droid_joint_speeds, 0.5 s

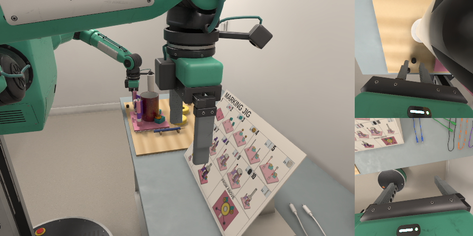R joints 11 112 2 105 114 -96 14, 424 -548 385, 0 0 -100, 0 -100 0, 110. L joints 93 75 -115 118 80 -70 35, 454 398 52, 0 0 -100, -18 -98 0, 30. Torso joints 652. Base. Camera 313 -871 579, 26 86 -44, 96 -27 2

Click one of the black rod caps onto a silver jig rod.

[0.00, 0.00, 0.00, 0.00, 0.00, 0.00, 0.00, 0.00, -0.11, -0.04, -0.03, -0.04, -0.09, 0.12, 0.04, 0.73, 0.000, 0.000, 0.000, 0.000]
